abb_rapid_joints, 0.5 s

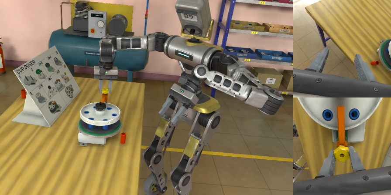R joints 83 39 -76 96 -94 100 -2, 467 -169 173, 0 0 -100, 85 -53 0, 31. L joints 68 68 -57 127 -121 78 51, 479 260 242, 67 -6 -74, -8 -100 0, 60. Torso joints 423. Base. Camera 1194 853 761, -63 -64 -44, -74 67 9
T_ROB_R: MoveAbsJ [83.3,38.9,-76.3,96.0,-94.3,99.9,-1.6], vmax, fine, tool0;
T_ROB_R: g_MoveTo 31.4;
T_ROB_L: MoveAbsJ [68.2,68.4,-56.5,127.1,-121.0,78.1,50.7], vmax, fine, tool0;
T_ROB_L: g_MoveTo 60.3;
Set_torso [423.3];
Set_base [0.0,0.0,0.0];

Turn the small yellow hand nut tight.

T_ROB_R: MoveAbsJ [82.0,38.4,-74.4,95.7,-95.2,100.9,61.1], vmax, fine, tool0;
T_ROB_R: g_MoveTo 26.5;
T_ROB_L: MoveAbsJ [68.2,68.5,-56.5,127.1,-120.9,78.0,50.7], vmax, fine, tool0;
Set_base [-0.2,0.0,0.0];
